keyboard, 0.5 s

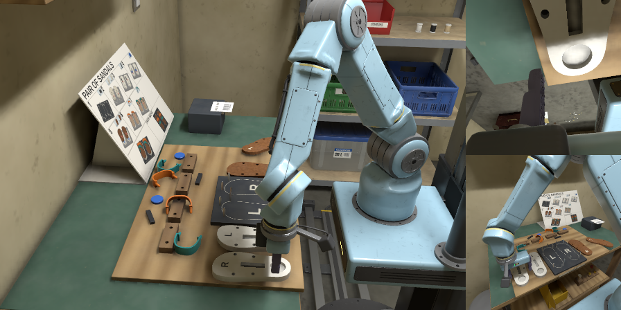R 96 653 658, 0 100 0, 7 0 100, 72. Camera 718, 1 52 86, 100 -2 0

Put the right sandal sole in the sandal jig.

> a13 f32 w4 x5
